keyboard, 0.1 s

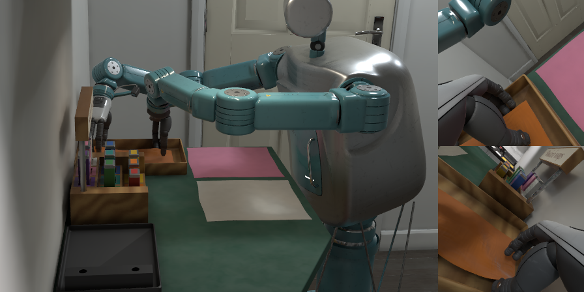R -303 588 1682, -2 99 -12, -14 -12 -98, 46, tips 15 17 125, 22 76 127, 4 80 125. L -135 589 1695, 2 99 -10, 22 -11 -97, 45, tips 16 -20 126, 21 -81 126, 4 -78 126. Base. Camera 1416, 1 32 95, 100 -4 0

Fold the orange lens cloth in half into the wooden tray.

R> z16 L> z15 middle 0 -1 0
